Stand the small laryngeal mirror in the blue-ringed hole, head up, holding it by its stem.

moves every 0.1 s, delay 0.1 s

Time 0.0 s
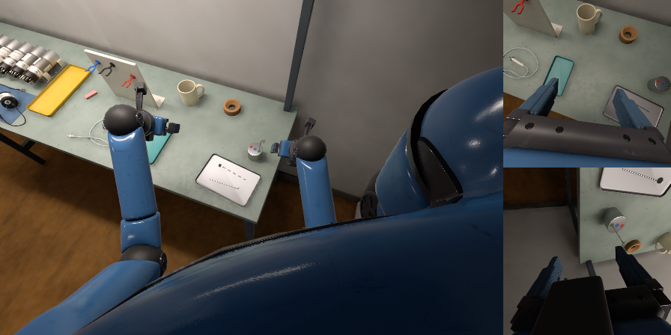C563 R531683356490587548402482512094e547650251 L429658367498582557598513484094e441643262

hold
R497500499500505504500
R492500498499512511500
R486501497497519519500
R482502496495526525495
R479503495493531529500
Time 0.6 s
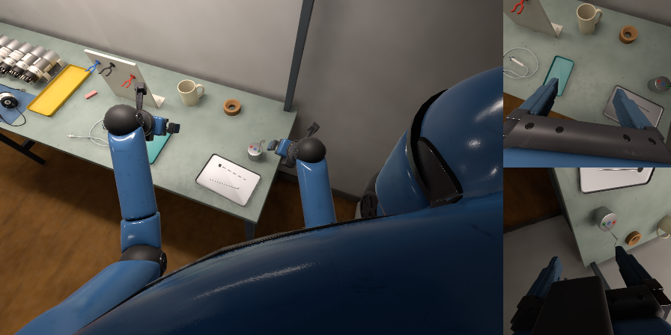C563 R526683355481586548417459539089e548649250 L429658367498582557598513484094e441643262

R476503494490533530495
R476503494488534530500
R476504494486534530494
R476506493483534529500
R476506493482534528492
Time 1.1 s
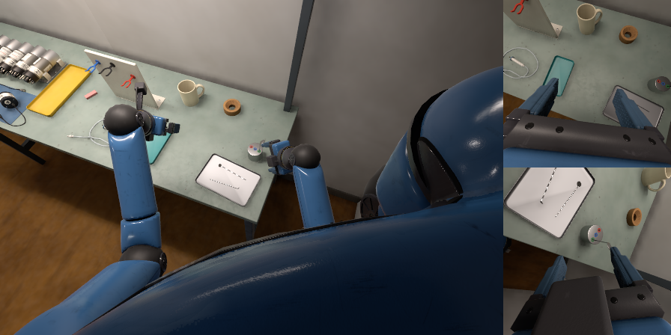C563 R512686352464581545488448584078e549649248 L429658367498582557598513484094e441643262

R477506494481534527500
R477507494479534526492
R477508494477534525500
R478508494476534524492
R479509494476534523500
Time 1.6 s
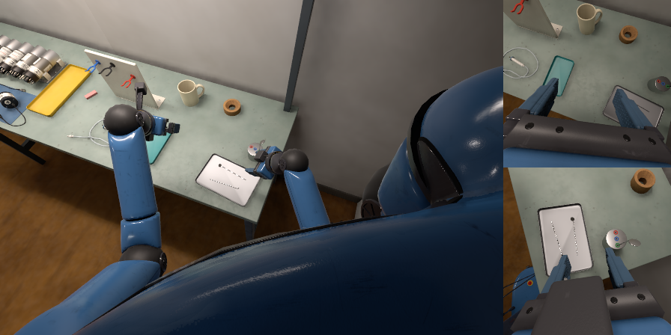C563 R500690349453579540561496579054e551649249 L429658367498582557598513484094e441643262

R480509494475534522492
R480510494474534521500
R480510494473534521493
R481511495472534520500
R483511495471534518493
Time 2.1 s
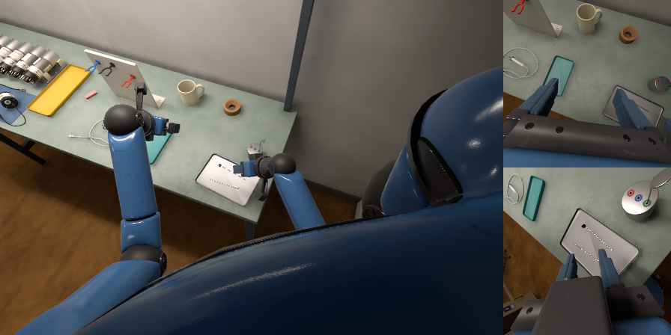C563 R489696346446577533584552515039e552650253 L429658367498582557598513484094e441643262

R484512495471534517500
R484513496471534516496
R486513496471534515500
R487513496471534515497
R488513497470535514500
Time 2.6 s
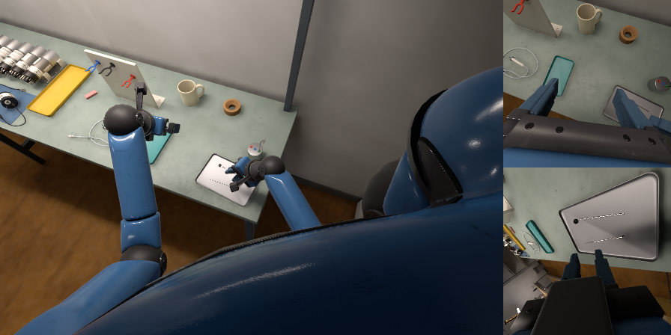C563 R480703343442577526549559436025e551651257 L429658367498582557598513484094e441643262

R489514498470535513500
R491514498472534512500
R493513499473532511500
R495511499476528509500
R497510499481523507500
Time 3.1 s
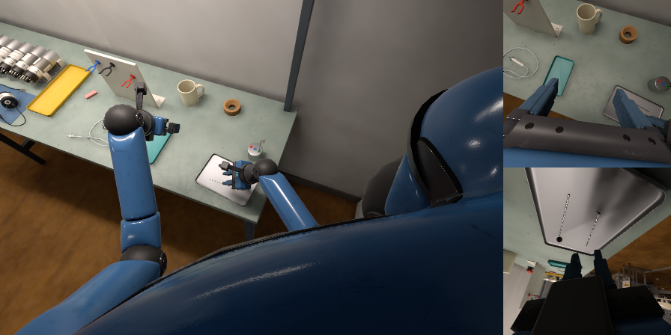C563 R476711342441578522488518402025e549651261 L429658367498582557598513484094e441643262

R498508500486517505500
R498505500490512504500
R499502500494507502500
hold
hold
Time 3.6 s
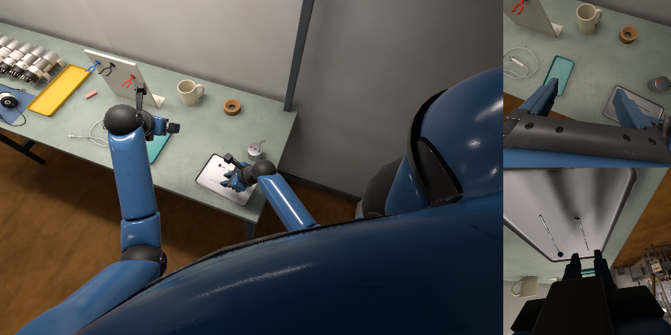C563 R475713343440578520468500405025e549651263 L429658367498582557598513484094e441643262

R501505499500500500495
R501510499500501500491
R500513500
R500514500500501500487
R500513500
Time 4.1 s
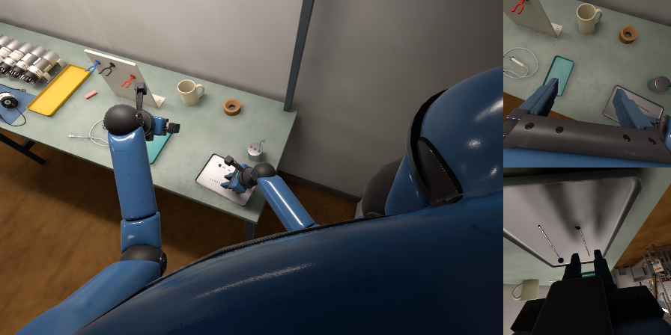C563 R475719342441578521466500406012e548651263 L429658367498582557598513484094e441643262

R500510500
R500506500
R500504500
R500502500
R500502500
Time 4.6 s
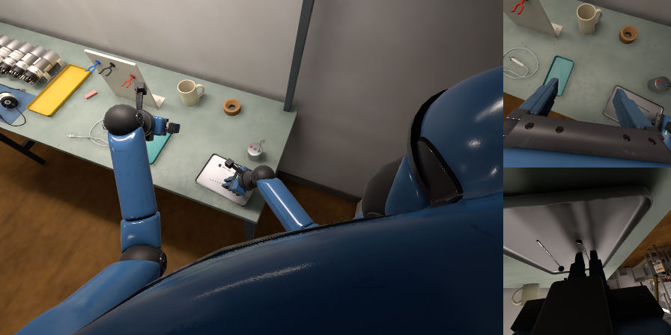C563 R475722342441578521466500406012e548651264 L429658367498582557598513484094e441643262

hold
hold
hold
R500501500500500500488
hold
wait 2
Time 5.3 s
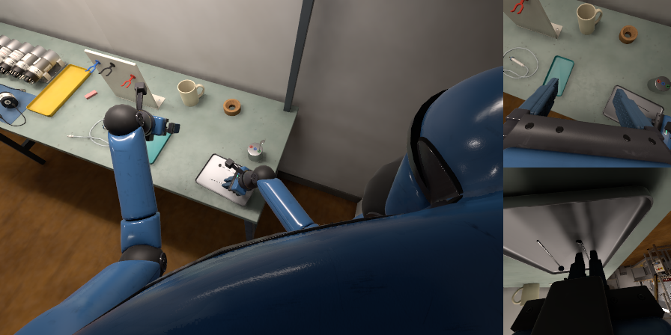C563 R475722343440577521466500406002e548651264 L429658367498582557598513484094e441643262

hold
hold
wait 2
R500494500501499499500
R501486500504499497500
R502477502509497494500
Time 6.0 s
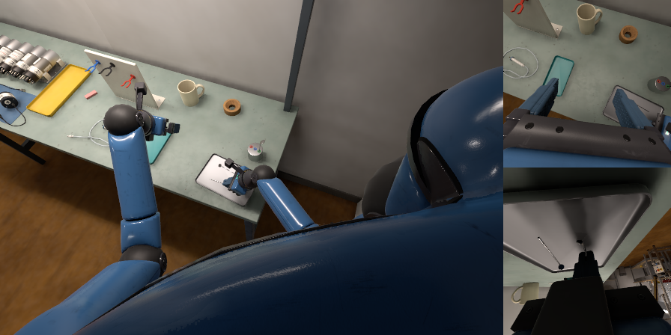C563 R475719343442578523467503406001e549651263 L429658367498582557598513484094e441643262

R503472503514494491500
R506470506518492487500
R508471509520490483500
R510473512520489481500
R512476514518490480500
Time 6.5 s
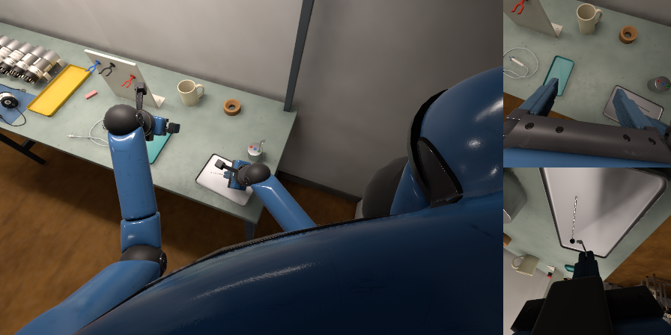C563 R479704347458581541489541409001e553651260 L429658367498582557598513484094e441643262

R513479515517490479500
R514481517516489477500
R515483518514489476500
R516485518512490476500
R517489519510490475500
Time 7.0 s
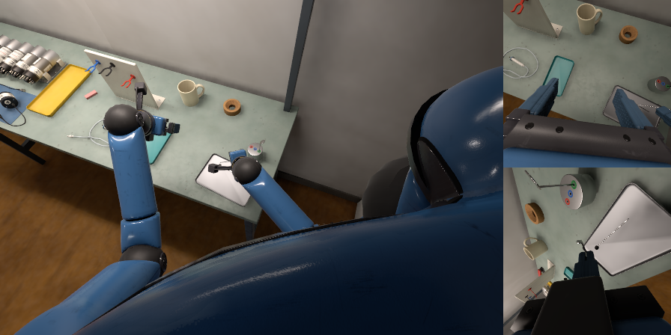C563 R487694356483579558529561426001e551651263 L429658367498582557598513484094e441643262

R516490520509490473500
R516492519507491473500
R517494519505491473500
R517497519503491472500
R516498518502492472500
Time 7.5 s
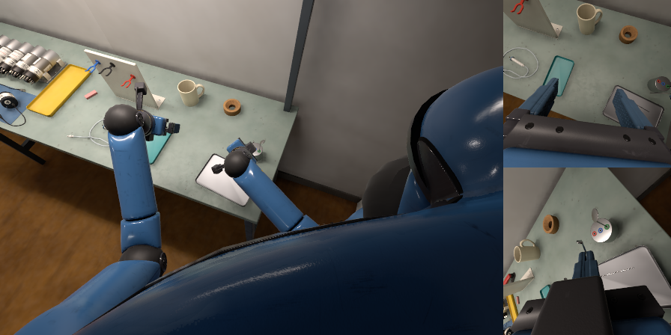C563 R496690367511573567570543442001e545652269 L429658367498582557598513484094e441643262

R514499516500494473500
R512501514499495475500
R509502511498495479500
R507502508498496484500
R505501505498498488500
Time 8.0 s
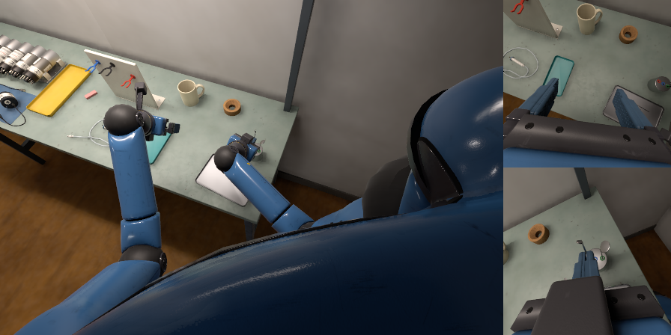C563 R502691374534565568586508450001e538651276 L429658367498582557598513484094e441643262

R503501503499499492500
R501500501499499496500
hold
R500500500
hold
R500501500
